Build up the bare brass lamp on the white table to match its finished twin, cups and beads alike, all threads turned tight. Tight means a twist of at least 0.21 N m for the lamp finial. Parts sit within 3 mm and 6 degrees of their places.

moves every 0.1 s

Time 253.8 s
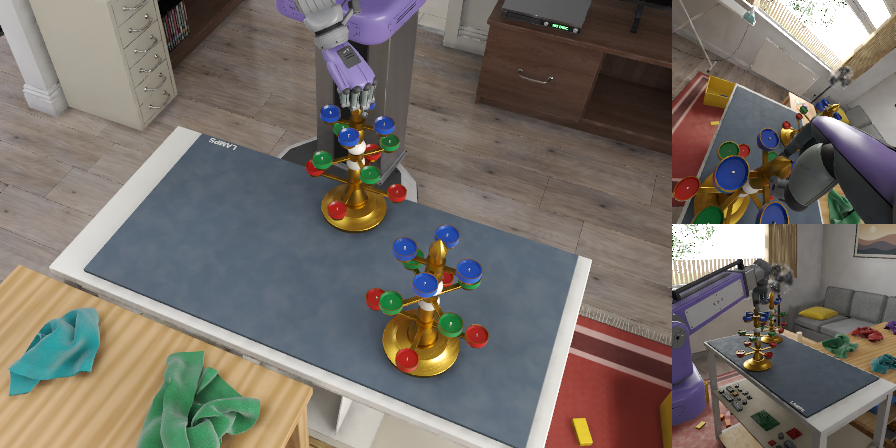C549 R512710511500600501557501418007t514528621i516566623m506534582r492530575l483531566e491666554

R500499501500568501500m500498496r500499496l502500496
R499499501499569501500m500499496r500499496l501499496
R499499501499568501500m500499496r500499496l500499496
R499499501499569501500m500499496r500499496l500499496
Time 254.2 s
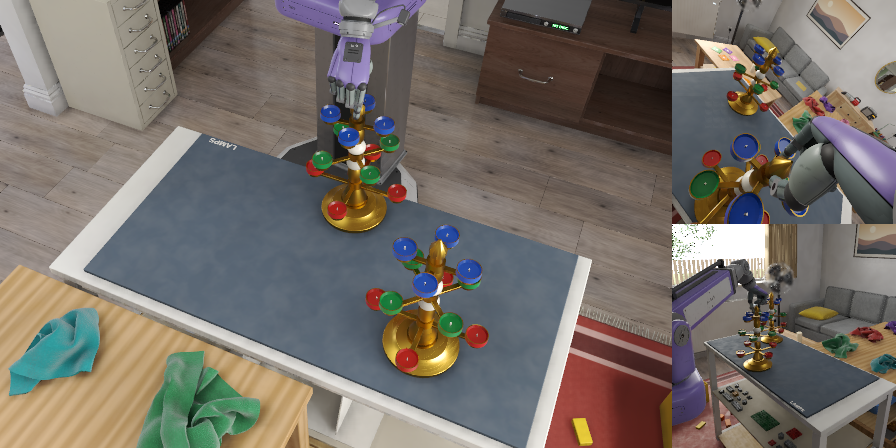C549 R512711511501600501473501404007t514528621i515566623m506533578r492529570l483530561e508666563

R499499501500569501500t503515495m500499496r500499496
R499499501500569501500m500499496r500499496l501500498
R499499501500569501500m500499496r500500496l501501498
R499499501500569501500
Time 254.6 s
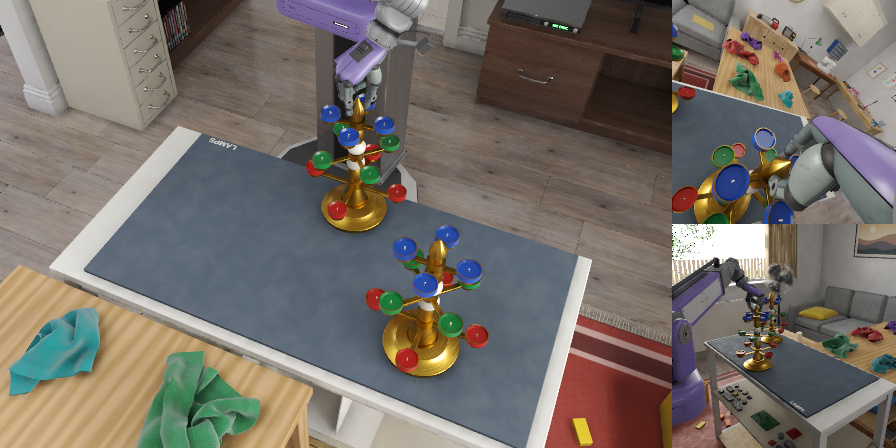C549 R512711511501600500409501459006t515528621i515566623m507532573r492528566l484531557e526666552

R500499501501556501500m500500497r500500497l500501499
R500499501501532501500
hold
hold
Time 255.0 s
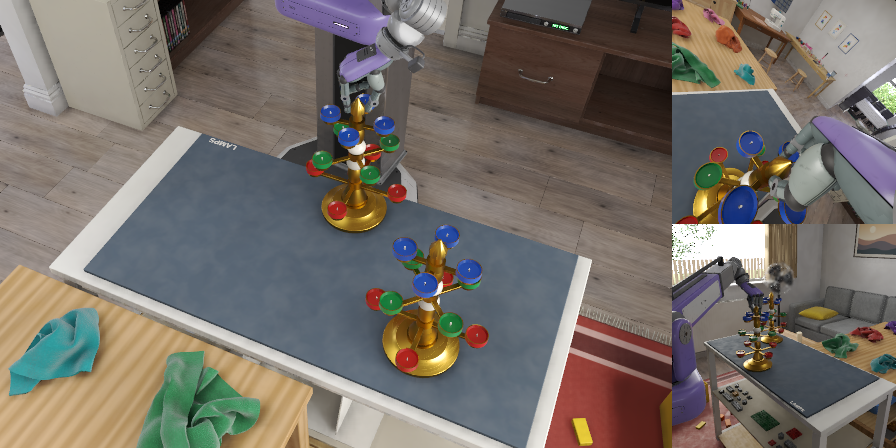C549 R512711511500600499400500497006t514528621i515566623m507532571r492528565l483531556e532665540

hold
Rt502508498i501491498
R499499501501495500500t499500500i500499500r500500501
R499499501500475500500t500499500i500501500r500500501
R499499501500452500500t500499500r500500499
